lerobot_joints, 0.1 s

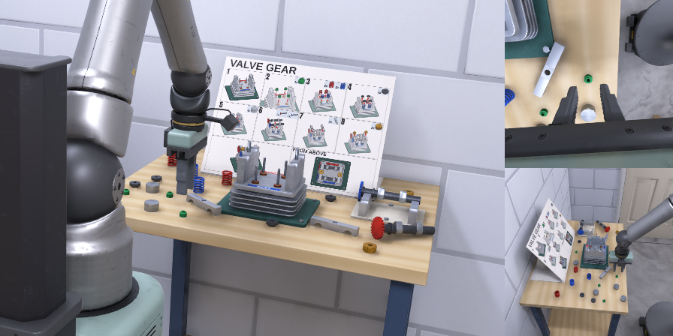R joints -7 27 -5 112 4 41 88, 509 23 67, 0 0 -100, -100 -3 0, 30. Torso joints 518. Camera -808 -461 545, 92 24 -29, 28 -96 8
{"j1.pos": -6.9, "j2.pos": 27.3, "j3.pos": -5.0, "j4.pos": 112.2, "j5.pos": 3.6, "j6.pos": 40.7, "j7.pos": 88.1, "grip.pos": 27, "t1.pos": 518.1}

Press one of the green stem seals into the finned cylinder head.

{"j1.pos": -7.5, "j2.pos": 28.3, "j3.pos": -5.4, "j4.pos": 112.2, "j5.pos": 3.8, "j6.pos": 39.7, "j7.pos": 89.6, "grip.pos": 27, "t1.pos": 518.1}
